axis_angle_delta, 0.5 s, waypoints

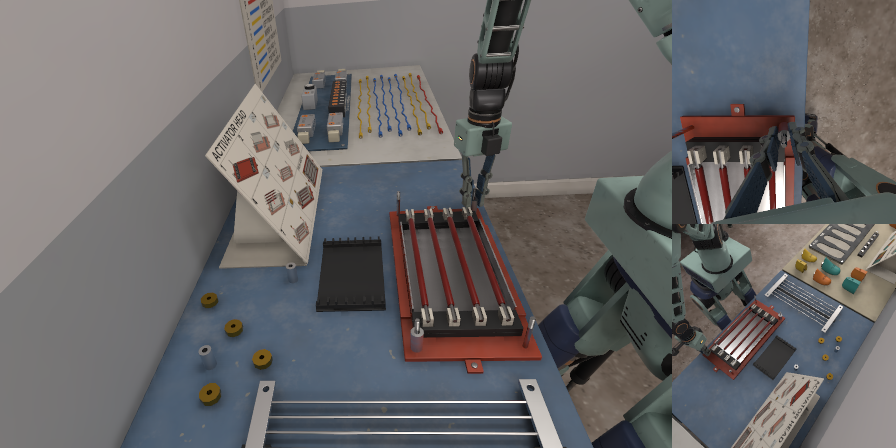R 207 -349 51, 0 0 -100, -97 -25 0, 18. Base. Camera 451 459 564, 8 -82 -57, -100 -4 -8

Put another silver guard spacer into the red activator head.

position: 0.0 0.0 -0.1; rotation: -0.63 -0.71 0.30 0.1; gripper: 2.8
base: 0.0 0.0 0.0
